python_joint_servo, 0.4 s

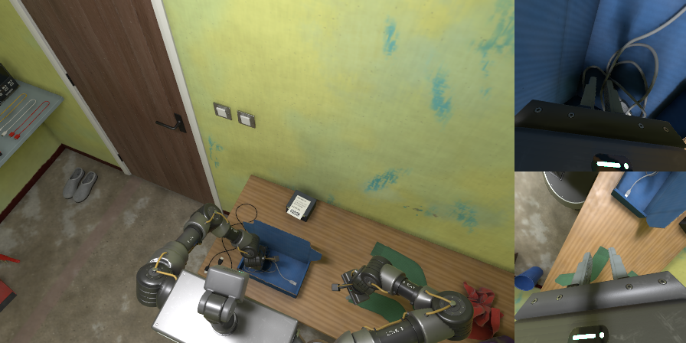R joints 103 53 -125 132 -57 -6 -152, 377 -298 322, -1 17 -99, 71 70 11, 30. L joints 60 8 -126 80 -36 -45 -108, 468 96 36, 41 -1 -91, -91 -9 -40, 16. Torso joints 935. Base. Camera -61 -196 1793, 46 25 -85, 41 -91 -5
right.servo_j([1.805, 0.928, -2.183, 2.299, -0.999, -0.113, -2.657])
right.gripper.move(0.030)
left.servo_j([1.054, 0.142, -2.199, 1.400, -0.620, -0.788, -1.883])
left.gripper.move(0.016)
torso.move(0.935)
base.move(0.000, 0.000, 0.000)

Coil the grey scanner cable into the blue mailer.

left.servo_j([1.091, 0.166, -2.177, 1.513, -0.702, -0.834, -1.837])
